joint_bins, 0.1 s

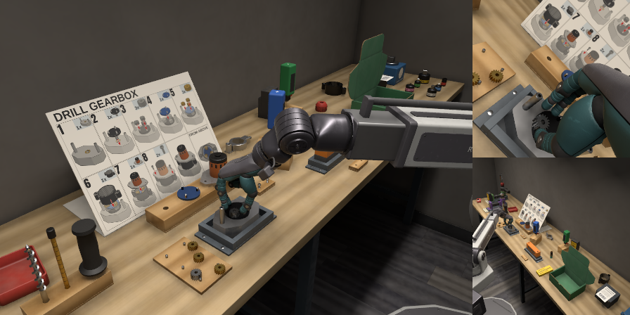R joints -25 96 76 -23 -64 39, 670 233 78, 4 1 -100, 99 -17 4, 26, tips 15 27 122, 24 68 123, 6 69 123, -8 30 75, -18 32 67. Torso joints 573. Base. Camera 444 892 575, 28 -83 -48, -95 -31 -1

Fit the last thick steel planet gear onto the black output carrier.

128 135 131 131 120 122 69 128 128 128 128 128 128 128 128 128 128 128 128 128 128 130 128 128 128 128
